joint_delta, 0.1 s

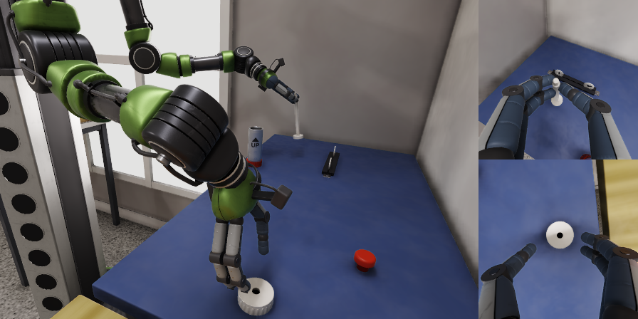R joints 41 4 83 42 -83 71, 476 -457 68, 22 -14 -97, -52 -86 0, 69, tips 0 -44 146, 12 43 146, -12 42 147. L joints 9 4 94 58 -63 45, 668 203 219, 84 -3 -54, -4 -100 0, 3, tips 0 9 145, 12 -13 146, -12 -10 146. Torso joints 816. Base. Camera 439 -789 366, 4 93 -37, 100 -3 4

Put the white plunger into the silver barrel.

R500500499500500500501t500500500i500500500m500500500 L487474625461432595497t500491496i500509497m500506498 B500500500
